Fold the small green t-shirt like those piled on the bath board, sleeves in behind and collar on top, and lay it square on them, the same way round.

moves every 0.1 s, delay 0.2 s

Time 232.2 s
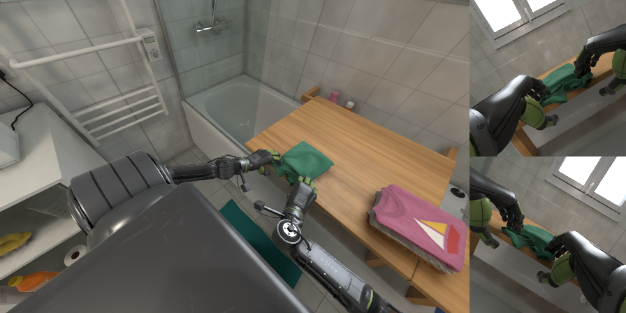C552 R558640324527575560551436558048t515515624i521578625m504579626r487578622l473580610e585612223 L540639346562577515435562457047t515484625i521422626m504422625r487422622l472420609e422607309 E545552

Rm501498499 L499501497502499497500
R500500499502499499500i499498500 L500500498501499498500
R500500499 L500500499m499500500
R500500499500500500500m500499500
hold
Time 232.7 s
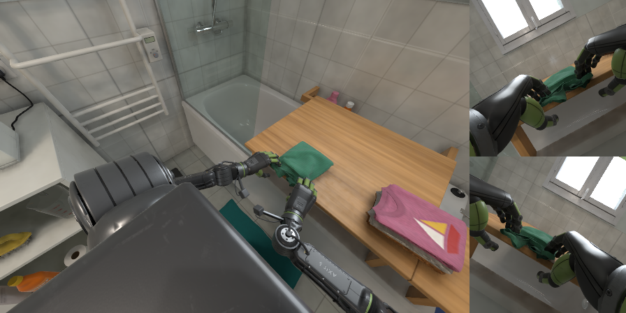C552 R558640323528571565548431555047t515515624i521578625m505578625r487578622l473580610e586612222 L539640345567571520440568457047t515484625i521422626m505423625r487422622l472420609e423612299 E545552

Ri500499500
Rm499499500
hold
L501499500
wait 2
L501499499
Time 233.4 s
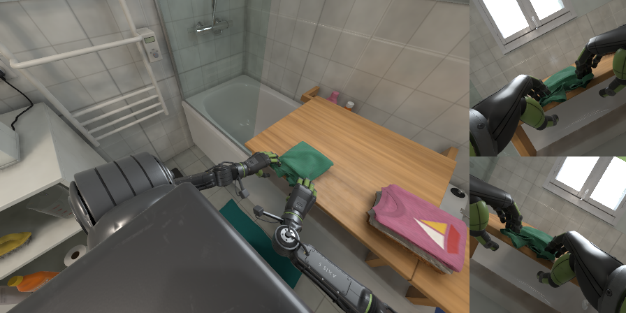C552 R558640323528571565548431555047t515515624i521577626m504578625r487578622l473580610e585612222 L540640345567571520440568457047t515484625i521422626m504422625r487422622l472420609e423613299 E545552

Lm501500500
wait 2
R501498500500500501500i500500499m500501500r500501500l500501500 L501498500i500499500r500499500l500499500
R501496500499500502500t500498501i501502500m500502500r500502500l500503500 L501497501499500501500t500502500i500498500m500498500r500498500l500498500
R502494501498500502500i501503500m501503500 L502495501498500502500m500497500
R502493502498500503500t500496500i500505500m500504500r500504500l500504500 L503493502498500503500t500504500i500496500m499496500r500496500l500497500
R503493503497500504500i500503500m500503500 L505493504497501504500l500497500
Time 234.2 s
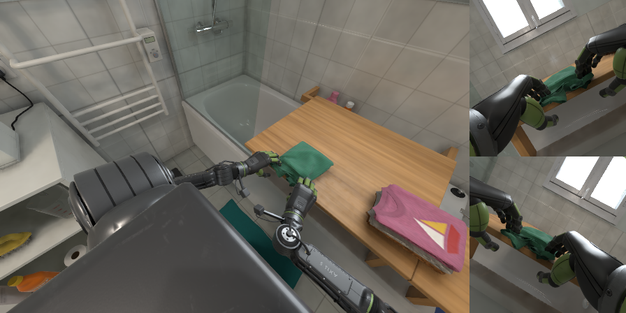C552 R558639323527572564549432555049t515514624i521579625m504579625r487579622l473582610e586612222 L540639345566572519440567456049t515485625i521421626m505421625r487421622l472419609e423612300 E545552

R504493504496500504500t500496500i499504500m500504500r500505500l500504500 L505494505497501505500t501505500i500495500m500496500r500495500l500495500e501484529
R505494506496500504500 L506495506497500505500i500497500e503484529
R504495506497500505500t500497500i500503500m500503500r500503500l500503500 L507496506497500505500t500504500i500497500m500497500r500497500l501499501
R503497506497500506500 L506498505497500505500t500502500m500498500l500499500
R502500504497499505500 L504500504497500505500
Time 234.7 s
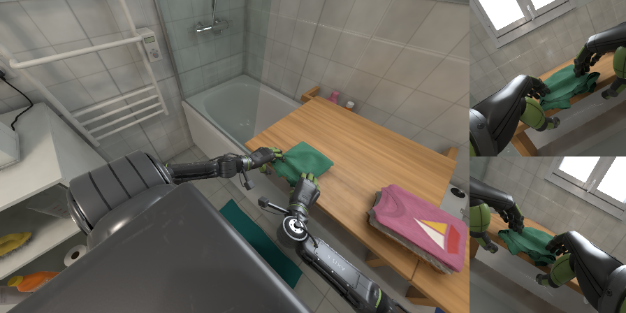C552 R560636326521578559554441560060t515509625i521584625m504584625r487585622l472588610e588610224 L543637348560579514434559453060t515491625i521416626m504416625r487415622l472413609e424604315 E545552

R502502503497499504500l500501500 L503502503496500504500
R502505501497500503500l500502499 L502503502496500503500
R502505500498500503500 L501504500497500502500
R501504500 L501503500
L501501499499500501500
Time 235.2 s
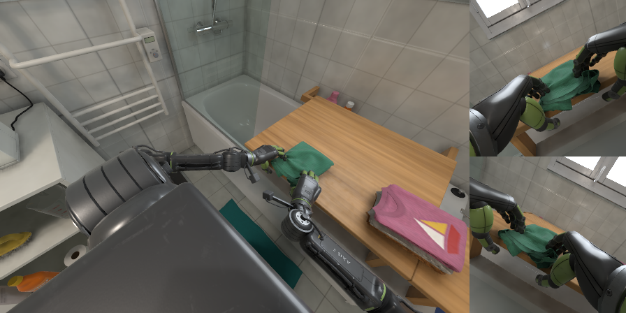C552 R560638328514582555557448563062t515508624i521585625m504585625r487586622l473588610e588609224 L544639349555583509431551449062t515492625i521415626m504415625r487414622l472412609e426600322 E545552

R500500499l499502499
R500500499e502498502 L500499499
Rm500501500
Rl499503499
Rl500503499
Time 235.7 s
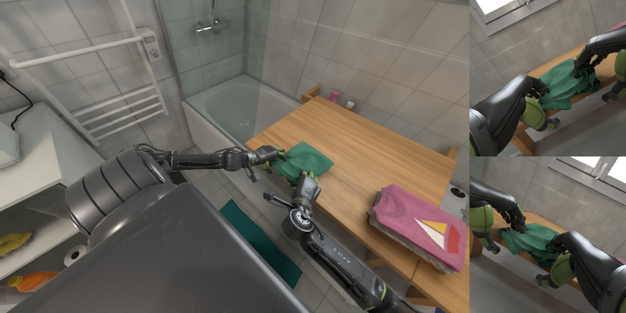C552 R560639328514582555558448563062t515508624i521585625m504585625r487586622l473586610e588609225 L544639349554584508430550449062t515492625i521415626m504414625r487414622l472412609e427600323 E545552

Rl499504499
Rl500503499
R500500500l499503499
Rl500502499
Rl500499500 Lm499500501
Rl500499500
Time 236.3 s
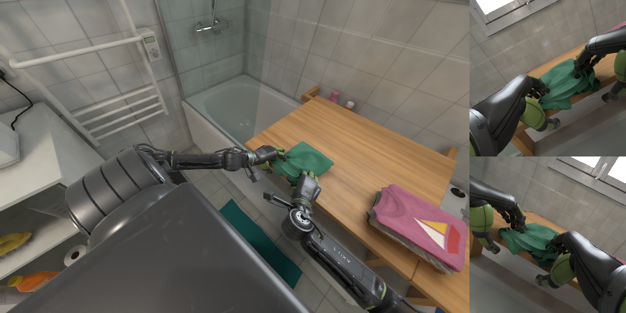C552 R560639328514582555558448563062t515508624i521585625m504586625r487586622l472589609e588609225 L544639349554584508430550449062t515492625i521415626m504414625r487414622l472412609e427600323 E545552

hold
Rm500499500 Lm500501500
hold
R500499499 L499500499
R499500498 L498500498
R497500496 L496499496501500500500
R495500495 L494499494501500499500
R493500494501500499500 L493500492
R492500493 L492500491501500499500m500502499
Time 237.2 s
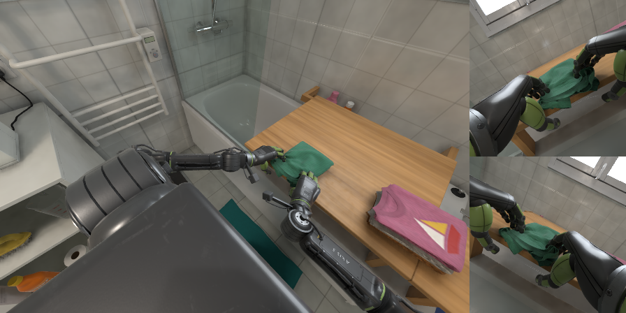C552 R559639327514582555558448563063t515508624i521586625m504586625r487586622l472588609e588609225 L543639349554583509431551449063t515492625i521415626m504413626r487414622l472412609e426600322 E545552

R493500492501500499500m500499501 L491500491
R494499493 L492500492501500499500
R495500494m500498500 L494499494m500502500
R496500496501500500500 L496500495
R498500497 L498500497
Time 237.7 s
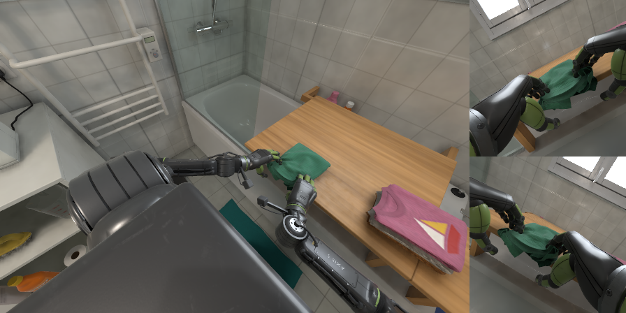C552 R556639324515581556557446563063t515508624i521586625m504587626r487586622l472588609e587611223 L539639345556582510431553450062t515492625i521415626m504414625r487414622l472412609e421601316 E545552

Rm500497500 L499499498m501502500
hold
hold
Lm500502500
R500500500500500499500m500497499 L501500499500500499500
R500500500501500498500 L501500499501500498500
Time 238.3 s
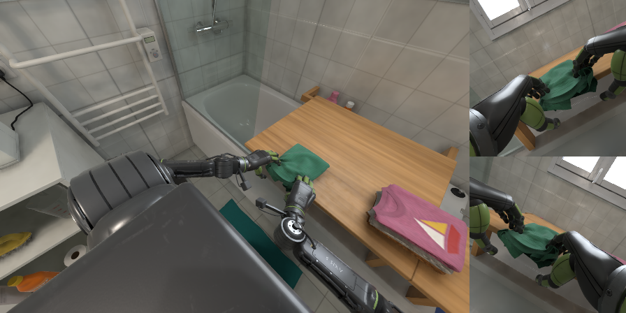C552 R555639323515581557557446562062t515508624i521586625m504586626r487586622l472588609e586612223 L537639344556582510432553450062t515492625i521415626m505415625r487414622l472412609e420601315 E545552

R500500499502500498500 L500501499502500498500m500501500
R500501499503500497500 L501501499504500497500
R500502499504500496500i500499500e499500501 L501501499504500495500i500501500
R500502500505500495500 L501501500505500494500m499500500
R501502500505500494500m500499500r500499500 L501502500505500494500t500497500m500501500r500506500l500506500
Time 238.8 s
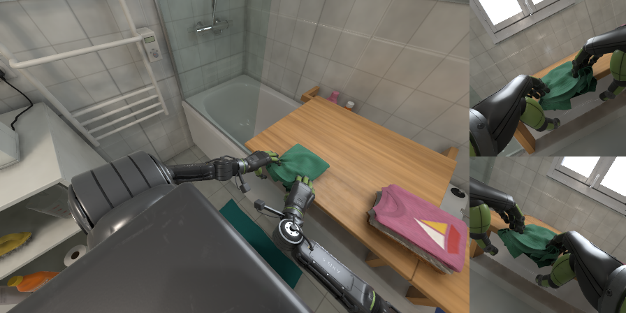C552 R555640324520577560554440560062t515508624i521586625m504585625r487586622l472588609e585612223 L538640344561578514435559453062t515492625i521415626m504415625r487414622l472412609e420605309 E545552

R501502500505500494500 L501502500505500494500t500499500m499500500r500501500l500501500
R501502499505500495500 L501502499505499495500l500499500
R501502499504500495500 L501502499504499496500r500497500l501498500
R501502500503500496500t500501500l500499500 L501501500503500496500l500499500
R500501500502500497500 L501501500503500497500m501501500
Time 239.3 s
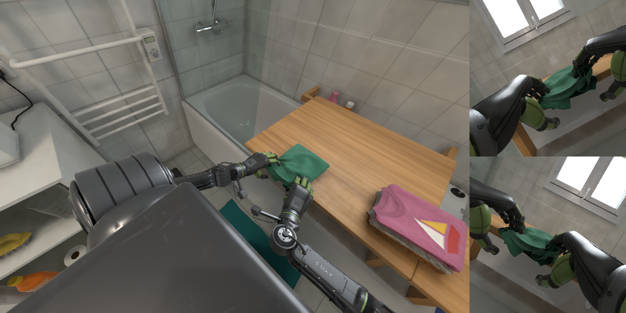C552 R556641324527569567547430554061t515508624i521585625m504585625r487585622l472588609e584613223 L538641344568570520441569458060t515490625i521415626m503415625r487416622l472413609e423613297 E545552

R500500500 L501501499502500498500
R501500500501500500500
Ri500499500
Rm500500501
R500499499500500500500
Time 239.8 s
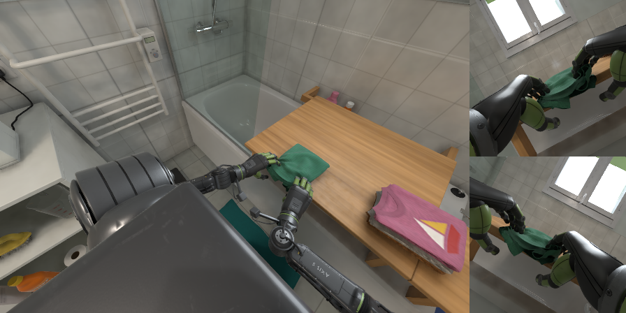C552 R556641324529567568545427552061t515509624i521585625m504584625r487585622l472587609e583614223 L539641345570567522444572460060t515491625i521415626m504415625r487415622l472413609e424615293 E545552

Rt501504500i500498500m500499500r500494500l500494500 L501499500t500498500i500501500r500506500l500506500
R501500500t500501500r500499500l500499500 Lt500493500i500504500m500502500
R502499501t500502500r500495500l500495500 L501498500t500498500i500501500m500501500
R502498501t500507500i500495500m500497500r500496500l500497500 L502498500t500492499i500504500m500503500r500503500l500502500
R502498501t500502500i500499500m500499500r500496500l500497500 L503498501t500499500i500501500m500501500
R502498501t500508500i500496500m500498500r500497500l500498500 L503498501t500493499i500504500m500502500r500502500l500501500
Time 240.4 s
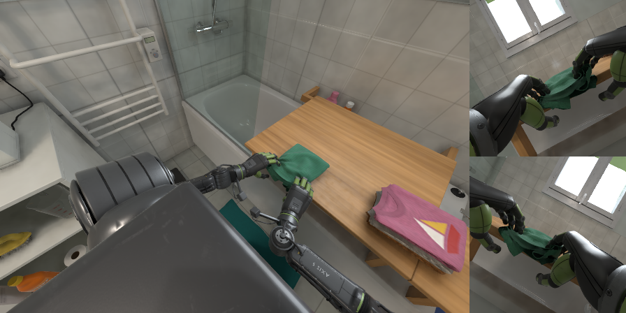C552 R556641325529567568545427552057t515511624i521583625m504584625r487581622l472583609e583614223 L539641345570567522444572460055t515487625i521417626m504416625r487420622l472419609e424615293 E545552

R502498501t500502500i500496500m500495500 L502497501t499500500i500504500m500505500
R502497501501500499500 L502497501
R502497501t500501500i500495500m500495500r500497500l500497500 L502497501501500499500t500499500i500505500m500505500r500503500l500503500
R502498501t500500499i500499500m500501500r500496500l500496500 L502497500t501500500i500501500m499500500r500504500l500505500
R502498501t500505499i500498500m500499500r500496500l500496500 L502497500t501495500i500503500m500501500r500504500
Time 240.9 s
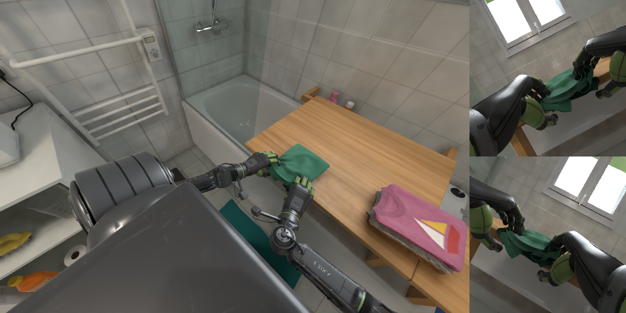C552 R557640325530566569544426551046t515517624i521578625m504579625r487578622l472580609e584613223 L540640346570567522444572460046t515483624i521422626m504421625r487422622l472420609e425615295 E545552

R501497501t500503500i500496500m500495500 L502497500t500497500i500504500m500504500
Rt500504500i500495500m500495500r500496500l500496500 L501497500t500496500i500506500r500504500l500503500
R500497500t500503501i500495500m500495500l500497500 L501497500t500497500m500505500
R500497499t500503500i500495500m500495500r500495500l500495500 L501497499t500496500i500505500m500505500r500505500l500504500
R500497499t500503500i500495500m500495500l500497500 L500497499m500505500
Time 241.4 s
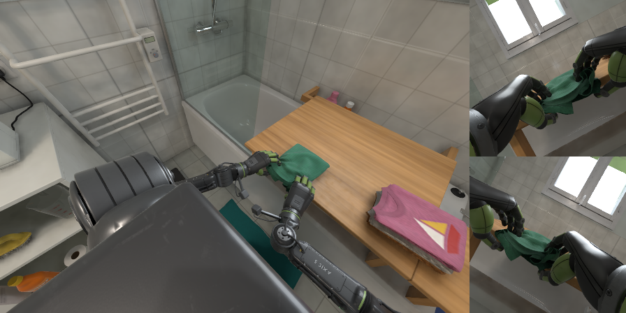C552 R557639326530566569544426551038t515521624i521573625m504574625r487572622l472574609e584613223 L540639346571567523444573460037t515479624i521428626m504426625r487428622l472426609e425615295 E545552

R501497499t500504500i500495500m500495500r500495500l500496500 L500497499t500496500i500505500m500505500r500504500l501505500
R501496500i500495500m500495500r500497500 L500496499t500496500m500505500
R500496500t500504500i500495500m500495500r500496500l500496500e502497503 L501496499i500504500m500505500r500504500l500504500
Rt500504500m500495500 L500497499t499496500m500505500
R500498499t500505499i500497499m500498499r500495500l500494500 L500497499t500497499i500503499m500501499r500506500l500506500
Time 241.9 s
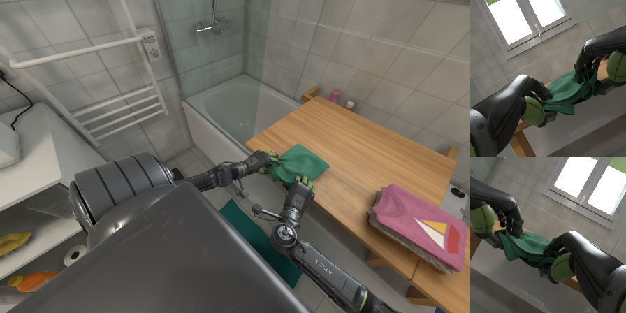C552 R557638326530566569544426551025t515527624i521566626m504567626r487566622l472568609e584612224 L540638346571567523444573460024t516473624i521435626m504433625r487434622l473432609e425615296 E545552

Rt501511497i500493498m500497499r500495500l500495500 Lt500490498i500507498m500502499r500506500l500506500
Rt501517495i499490497m500495498r500495500l500495500 Lt501485495i499510497m500504498l500506500
Rt501514496 Lt501485496
R500499499 Lm500504499r500502500
R500499499i500493498r500499500l501499500 Li500506499
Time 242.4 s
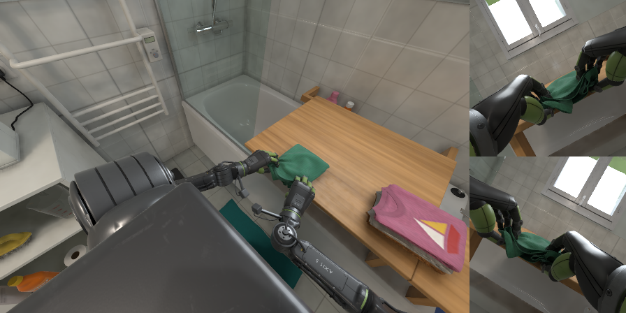C552 R557637326530566569544426551009t516538622i521561625m504563625r487559622l472561609e585612224 L540637346571567523444573460007t516462622i521442624m504437624r487441622l472440609e424615296 E545552

Rr500498500 Lt501494498l500501500
Rt500505498l500499500 Lt501496499i500506499m500503500r500502500l500502500
Rt500503500i500494499m500497500l500499500 Lt500499500i500504499
Rt500502500i500495499 Lt500500501i500503499m500502500
Rt500501500i500496499m500498500l500499500 L501499499t500501501i500502500r500502499l501502500
Rt500501500r500498500l500498500 Lt500501501
Rt499500500i500497499 Lt500501500r500502500
Lm500502500l500501500
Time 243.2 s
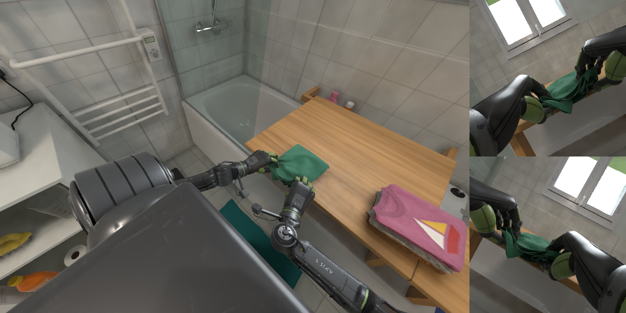C552 R557637326530566569544426551010t516536623i521560625m504562625r487557622l472559609e585612224 L540637346571567523444573460009t516465624i521443625m504438625r487445621l473443609e424615296 E545552

Rt500499500i500498500 Ll500501500
Lr500501500
Rt500499500i499499500
Rm500499500 Lt500500501
R500499500t500503500i500498500 Lt500497500
R500496500t500508498i500495499m500497499 L500497499t501492498i500504499m500503499
R500495499t501514495i500492497m500496498 L500495499t501485495i500508497m500505498r500501500l500501500
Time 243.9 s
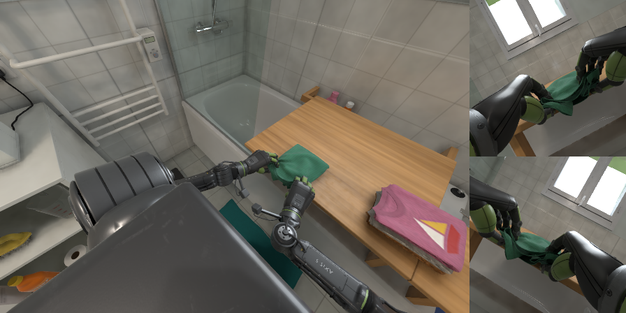C552 R557637326530566569544426551013t515533624i521560625m504562625r487557622l472558609e585612224 L540637346571567523444573460010t515467624i521443625m504439625r487446622l473444609e424615296 E545552

Rt501515495i499491497m500495498r500498499l500499500 Lt501484494i499509497m500506498
Li499509497
R501499500
hold
Ri500490497m500495499 Li500510497r500501500l500501500
hold
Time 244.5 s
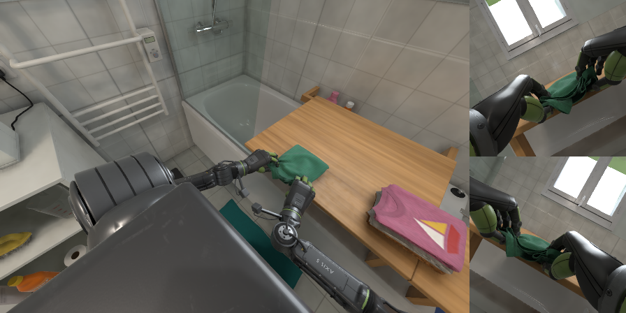C552 R557636326530566569544426551006t516538623i521559626m504560625r487555622l472557609e585612224 L540636346571567523444573460004t516462623i521444626m504441625r487448622l472446609e424614296 E545552

Rt501512496
Rr500499500l500499500 Lt501486495i499510496m500505498
Ri499490496m501495498
Ri499489496r500498500
R500499499 L501498500
R501496499 L501495500
R501492500499500501500 L501492500499500501500
R502487501498500502500 L501488500498500503500
R502483501497500503500 L502483501497500504500r500501500
R503480501497500504500 L503480503497500504500
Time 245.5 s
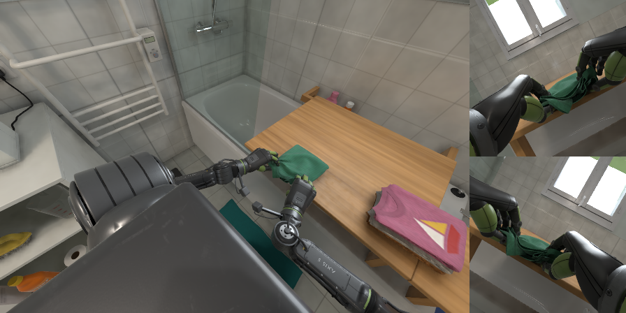C552 R557633327529567568545428552005t516539623i521559625m504560625r487553622l472556609e586611224 L541633346570568522443571459003t516462623i521444626m504442625r487448622l472446609e423612300 E545552

R504478502497500505500e508491506 L504479503497500504500e496476535
R505478503497500504500 L505478503497500504500e498474535
R505479503496500504500 L505478503496500504500e501475532
R505480503496500504500 L505480503496501504500e502477529
R506480503497500504500l500499500 L505480503496501505500
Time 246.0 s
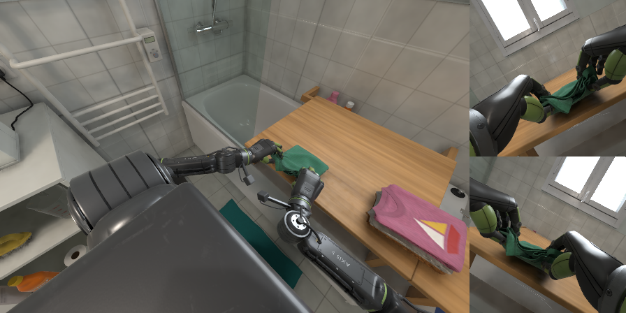C552 R559624328524573564550434557005t516539623i521558625m504559625r487553622l472556609e589608226 L542624347565574518439565455003t516462623i521444626m504443625r487449622l472446609e421602314 E545552

R507480504497500505500t501513495 L506480503496500505500
R507480504496500505500 L506480504496499505500
R508480505496500504500 L507480504496500504500
R508481505496500504500 L508481505497500504500
R509481505496500505500 L509482506497500505500
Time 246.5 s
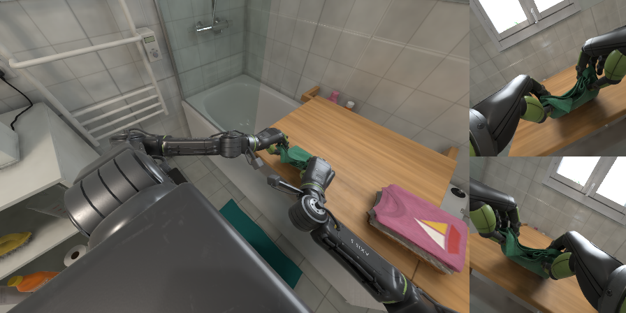C552 R562614330517579558555443561005t516539623i521558625m504559625r487553622l472555609e592603229 L545614349558580512434556450003t516462623i521444626m504443625r487449622l472446609e424590328 E545552

R510482506496500505500e507486508 L510481506496500505500
R511482507497499504500e508485508 L510481506496499505500
R512482507497499504500e507486507 L511482507496499505500
R512483507496500505500e505487508 L512483507496500504500
R513482508496500505500 L512482507497500504500
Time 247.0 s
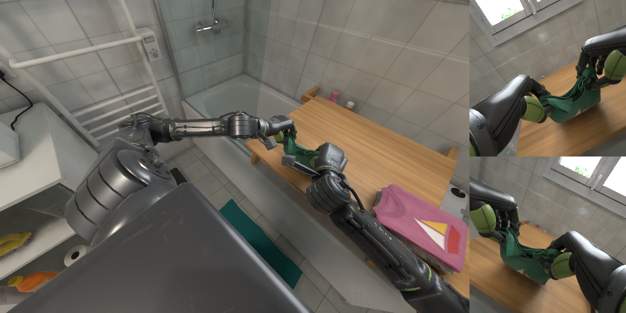C552 R566605333510585552559452566005t516538623i521558625m504559625r487553622l472555609e595597233 L549605353551586506430546446003t516462623i521444625m504443625r487449622l472446609e431583337 E545552

R511486507497500504500 L511485506497500504500
R510487506498500503500 L510487505497500503500
R508490505498500502500 L507490504498500502500
R505493503498500502500 L505493502499500502500
L502496500
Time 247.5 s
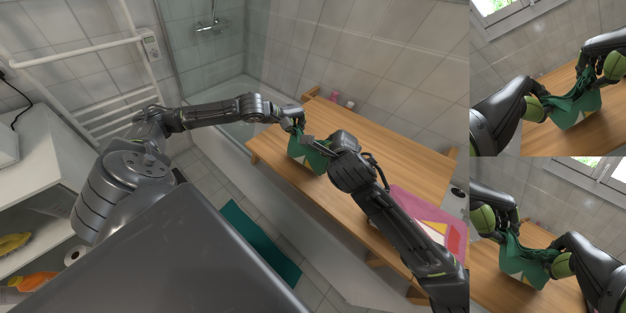C552 R572598338503588546562462569005t516538623i521558625m504559625r487553622l472555609e598590237 L555598357545589500427537443003t516462623i521444625m504443624r487449622l472446609e441580343 E545552

hold
R500498498
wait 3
L500498499
R500494498e501494500 L500493499e500494500
R500486498e501486500 L500485499e500486500
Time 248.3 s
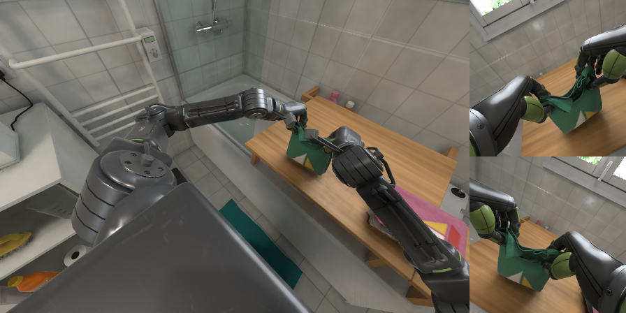C552 R573597338502589546562463569005t516538623i521558625m504559625r487553622l472555609e598589238 L556597357544590500426536443003t516462623i521444625m504443624r487449622l472446609e442580343 E545552

R500477499e500479501 L500478499e500480500
R500473499e500477502 L500473498e501477501
R500473499e500477502 L500474498e501478501
R500477498e500479500 L500478498e500479500
R500478498e500479500 L500478499e500479500
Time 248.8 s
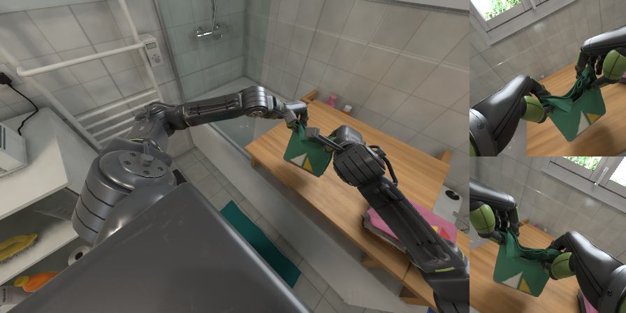C552 R573595338502589545562463569005t516538623i521558625m504559625r487553622l472555609e598588238 L556595357544590500426536443003t516462623i521444625m504443624r487449622l472446609e442579344 E545552

R500479499e500479500 L500478499e500479500
R500479499e500479500 L500478499e500479500
R499478498e500479500 L500478498e500479500
R499481498e500481499 L500481498e500481499
R500488498e499486498 L500487498e499485499
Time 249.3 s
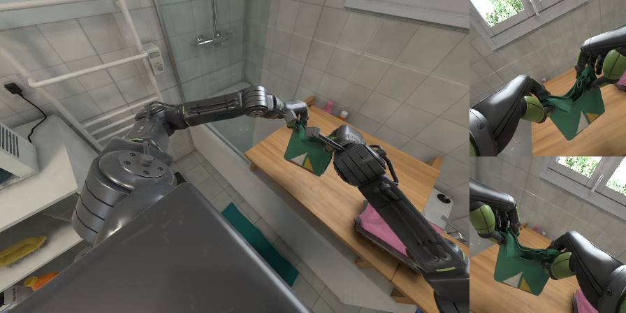C552 R573595338502589546562463569005t516538623i521558625m504559625r487553622l472555609e598588238 L556595357544590500426536443003t516462623i521444625m504443624r487449622l472446609e442579343 E545552

hold
hold
hold
hold
hold
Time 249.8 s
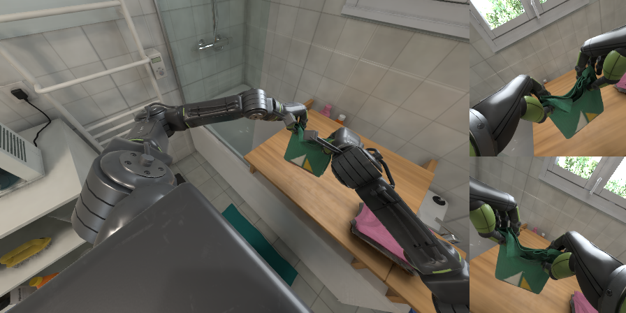C552 R573598338502589545562463569005t516538623i521558625m504559625r487553622l472555609e598589237 L556597357544590500426536443003t516462623i521444625m504443624r487449622l472446609e442580343 E545552

E499500
R500498499 E485501
E458502
E424504
E393506
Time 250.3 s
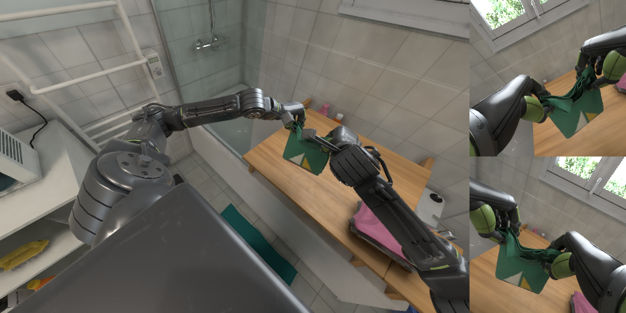C552 R569597340501589546560463571005t516538623i521558625m504559625r487553622l472555609e598589240 L552597359544590502428536441003t516462623i521444625m504443624r487449622l472446609e439580341 E543552

E372507
L500499498 E366508
E374507
E397506
E432504
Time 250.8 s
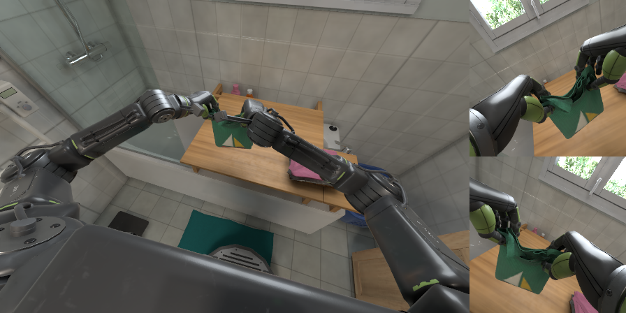C554 R489596360473589537504463593005t516538623i521558625m504559625r487553622l472555609e572588299 L464596364534590528479536409003t516462623i521444625m504443624r487449622l472446609e384579281 E506554

hold
hold
hold
hold
hold
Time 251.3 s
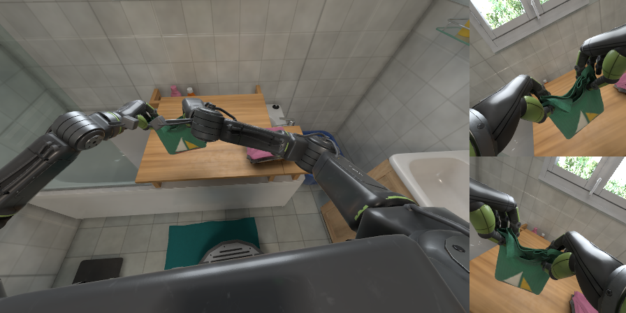C555 R459596354465589529482463591005t516538623i521558625m504559625r487553622l472555609e555588314 L434596352526590535501536407003t516462623i521444625m504443624r487449622l472446609e376579253 E492555

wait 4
B501495504
B503486510
B506475518
B508466525
B510457532
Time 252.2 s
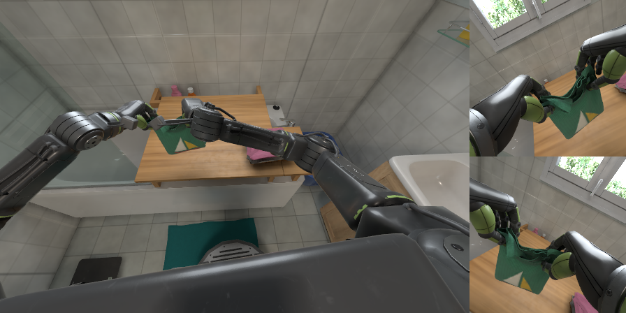C555 R460596354465589529482463591005t516538623i521558625m504559625r487553622l472555609e557588315 L435596352527590535502536407003t516462623i521444625m504443624r487449622l472446609e379579254 E492555

B512449537
B514443542
B516439545
B517436548
B517434549
